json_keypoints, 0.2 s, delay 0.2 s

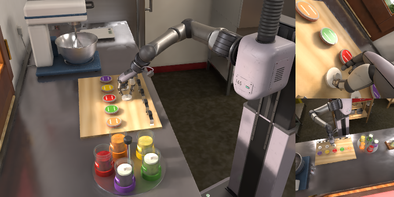R 426 -380 912, 0 0 -100, 94 -35 0, 15, tips 13 20 105, 13 59 105, 5 37 62, -8 34 55. Base. Camera 964 690 1658, -44 -72 -55, -85 52 0
{"arm": {"points": [425.3, -379.8, 1031.6, 409.4, -373.7, 911.5, 441.9, -385.7, 911.6], "thumb": [12.9, 20.5, 104.7], "index": [12.5, 58.8, 105.2], "middle": [5.2, 36.5, 62.2], "ring": [-8.2, 33.6, 55.3]}, "base": [0.0, 0.0, 0.000]}

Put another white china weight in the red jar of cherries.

{"arm": {"points": [425.7, -379.6, 1020.8, 410.5, -373.8, 900.8, 441.4, -385.2, 900.9], "thumb": [12.9, 23.0, 104.7], "index": [12.5, 56.6, 105.2], "middle": [5.1, 36.7, 62.4], "ring": [-8.3, 33.9, 54.9]}, "base": [0.1, 0.0, 0.000]}
